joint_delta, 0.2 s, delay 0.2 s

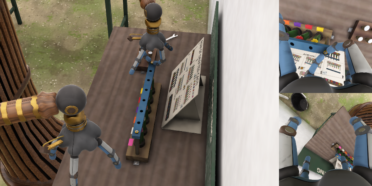R joints 86 94 -82 104 96 -97 -72, 558 -594 380, 0 0 -100, 0 100 0, 195, tips 0 -110 179, 109 0 179, 0 109 179, -109 0 179. L joints 43 84 -97 103 -95 80 -153, 672 146 190, 0 -9 -100, -82 56 -5, 19, tips 0 19 162, 146 0 157, 0 -19 163, -145 0 158. Torso joints 415. Base. Camera 858 -1196 1328, -13 69 -71, 99 17 -2

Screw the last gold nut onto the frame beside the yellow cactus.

L504495501499500497555499t500500500i500500500m500500500r499500499 B500500500
